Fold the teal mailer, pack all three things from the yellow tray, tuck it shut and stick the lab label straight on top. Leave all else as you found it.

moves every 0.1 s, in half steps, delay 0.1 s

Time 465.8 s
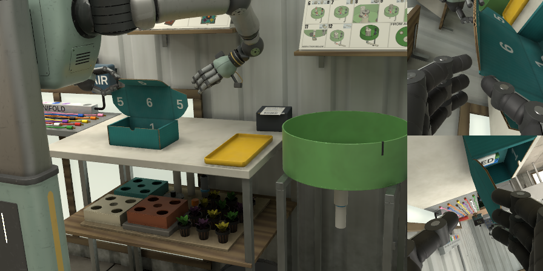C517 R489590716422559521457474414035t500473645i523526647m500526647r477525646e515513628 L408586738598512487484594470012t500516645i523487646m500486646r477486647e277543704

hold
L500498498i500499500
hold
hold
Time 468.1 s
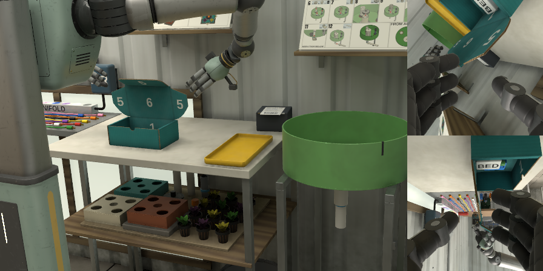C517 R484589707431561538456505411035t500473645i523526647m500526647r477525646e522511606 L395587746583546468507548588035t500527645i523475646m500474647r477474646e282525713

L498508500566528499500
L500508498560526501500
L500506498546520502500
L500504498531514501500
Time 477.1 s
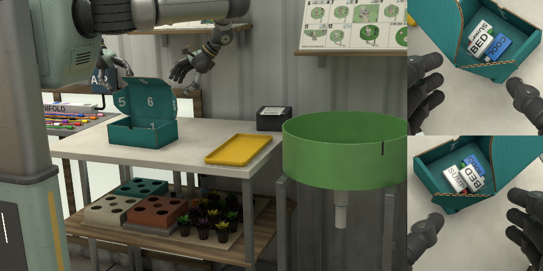C517 R469589715434573516465450579066t500457645i523541646m500541646r477541646e516518626 L412589745550573453414550487066t500543645i523459646m500459646r477459646e319518728

R463522492511506495500 L515524478511506493500
R471526500 L516528480503502497500
R472518511502500500500 L523520482502500500500
R466508514503500497500 L528506479504500499500
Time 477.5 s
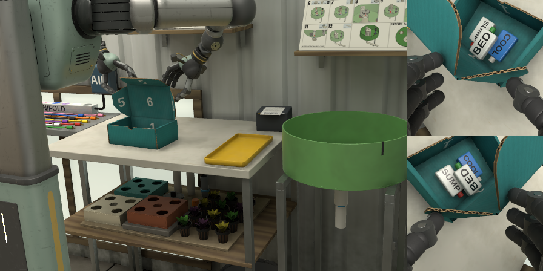C517 R463593714437574524466446577066t500457645i523542646m500541646r477541646e517522623 L415593741551574456416554493066t500543645i523459646m500459646r477459646e318521728

R463502511505500497500 L527500473505500497500
R464500504509500496500 L522500470509500494500
R465502492516500490500 L509502469516500490500
R471506480524500486500e513506474 L497508468524500486500
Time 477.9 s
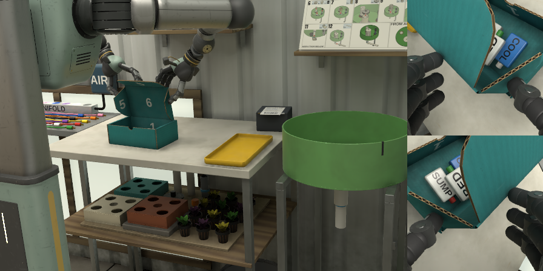C517 R455594717440575528464444574068t500455645i523542646m500541646r477541646e517524624 L421594736553575460418557497068t500545645i523459646m500459646r477459646e316524727

R475510473527500485500e516504461 L488512468529500483500t500498500
R479512470531500483500e516514453 L485514469531500483500
R479516470533500482500t500503500i500499500e514520454 L483516469531500483500
R481518472533498482500i500498501 L485518471531500483500t500497500
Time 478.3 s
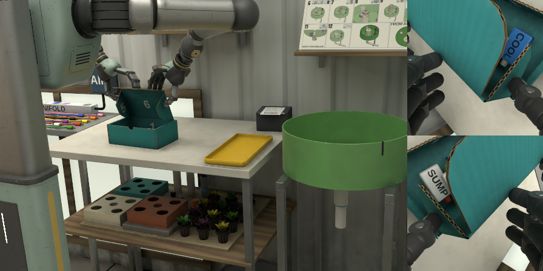C517 R451596713448575541457436563069t500455645i523542646m500541646r477541646e519525616 L419596730561575474424565508068t500545645i523458646m500459646r477459646e305527724

R481520472533498482500t500504500 L485522471530500481500
R482522473531500483500 L485524473530502481500
R482524473533500482500t500505500 L486528475533502482500t500497500
R484526475533500482500i500498500 L488530476533500482500
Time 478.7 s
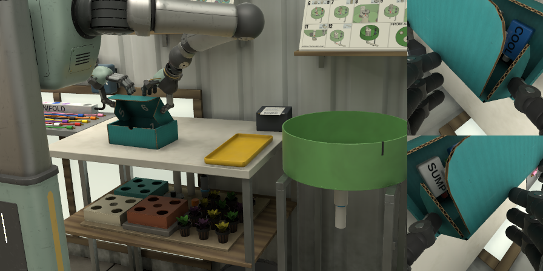C517 R447600707458570558448429547069t500455645i523542647m500541646r477541646e521530607 L416600725571570491434571523067t500544645i523458646m500459646r477459646e292531718

R485528479531500483500 L488530476531500483500e465522473
R487528480531500483500t500506500 L489530478529502483500t500497500i500503501
R491520486524500488500 L492526485524502486500
R495514489515500492500 L495518489515500492500
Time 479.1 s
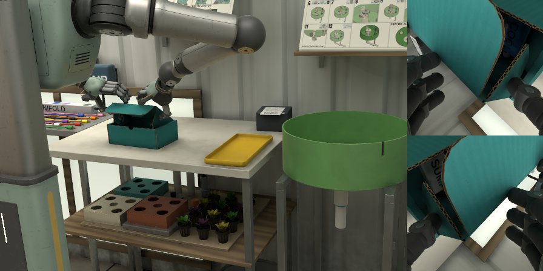C517 R445606703466560573438428531068t500455645i523541647m500541646r477541646e521538599 L413605721580560506443572539067t500543645i523457646m500459646r477459646e284536712

R502506491509500494500 L493510497507500496500i500504500
R508502492t500506499 L488506503
R512500491 L487504505i500505500
R512500491 L487504505t500498501i500506500
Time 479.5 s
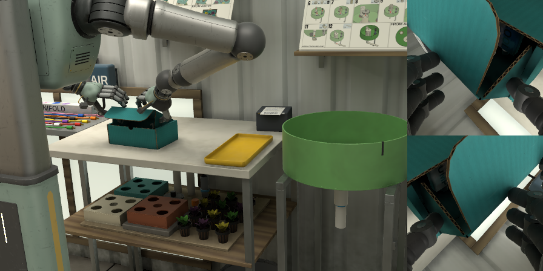C517 R445608701469556577435429526066t500457645i523542647m500541646r477541646e521541596 L412607720582556510446572544066t500543645i523456647m500459646r477459646e281538709

Rt500502500 L491502504t500500501
Rt500497500 Lt500501500i500507500
Ri500499499 Lt500502500
Li500508499
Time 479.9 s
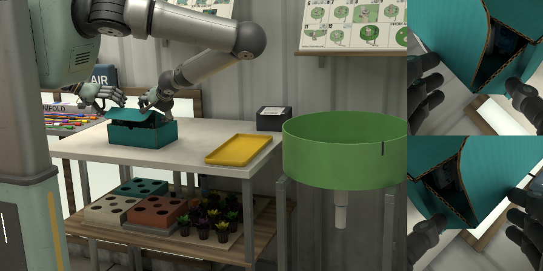C517 R447608700469556577435429526065t500459644i523541646m500541646r477541646e521540594 L410608721582556509446572544066t500542645i523456647m500459646r477459646e280537709

L498498500t500498500i500502500m500502501r500502501
L492486502t500495500i500500499m500505501r500505501
L488470501500498500500i500499500m500505500r500505500
R500498498 L487448495494496501500t500495500m500505500r500505500
L487434487484490504500t500495500m500505500r500504500
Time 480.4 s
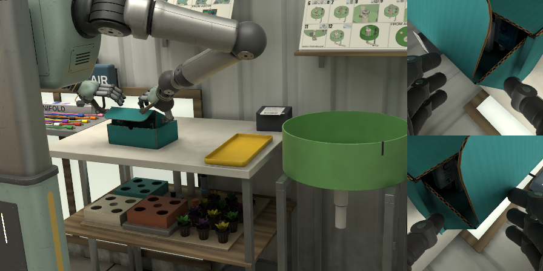C517 R447608700469556577435429526065t500458644i523541646m500541646r477541646e521540594 L409605721582556510446572544059t500540645i523457646m500462647r477463647e278536708

L494442483471480509500t500493499i500505500m500504500r500504500
Rt500499501i500499501 L502462481460472511500t500499500i500501500m500501500r500501500
L506476482456468512500t500499500i500504500m500501500r500501500
Ri500499501 L507482484454468515500i500505500e532482530
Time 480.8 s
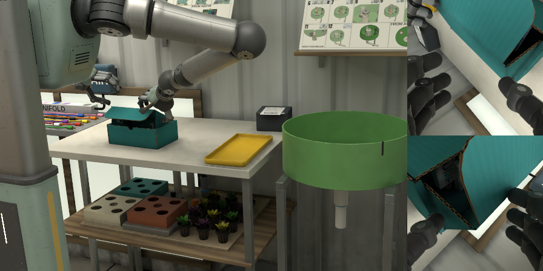C517 R447608700469556577435429526066t500457645i523542646m500541646r477541646e521540594 L407593718577564508436575516050t500534645i523458647m500467647r477466647e278529709

L509484484454468513500e542480531
L511486485452466513500i500505500
L513490485452468513500i500505500
R500498498 L519492483454468515500
